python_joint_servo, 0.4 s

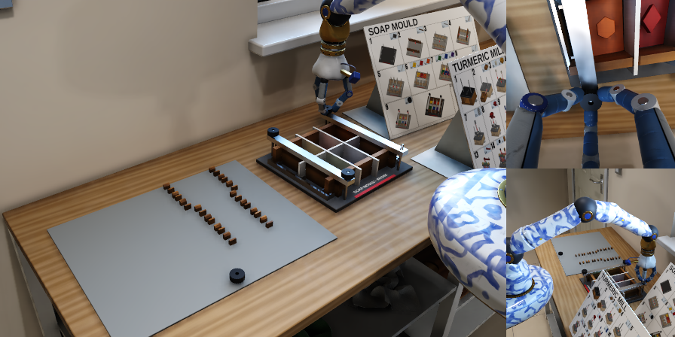R joints 22 57 12 67 -12 57 -53, 628 -164 86, 0 -1 -100, 72 69 0, 20, tips 0 -18 145, 16 9 145, -15 9 145. Torso joints 507. Base. Camera -46 839 662, 57 -62 -54, -73 -69 1
arm.servo_j([0.389, 0.987, 0.207, 1.175, -0.214, 0.995, -0.918])
arm.gripper.move(0.020)
arm.move_thumb(0.000, -0.018, 0.145)
arm.move_index(0.016, 0.009, 0.145)
arm.move_middle(-0.015, 0.009, 0.145)
torso.move(0.507)
base.move(0.000, 0.000, 0.000)

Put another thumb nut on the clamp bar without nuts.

arm.servo_j([0.286, 0.974, 0.015, 1.179, -0.023, 0.982, -0.152])
arm.gripper.move(0.005)
arm.move_thumb(0.000, 0.005, 0.132)
arm.move_index(-0.013, -0.008, 0.123)
arm.move_middle(0.014, -0.008, 0.124)
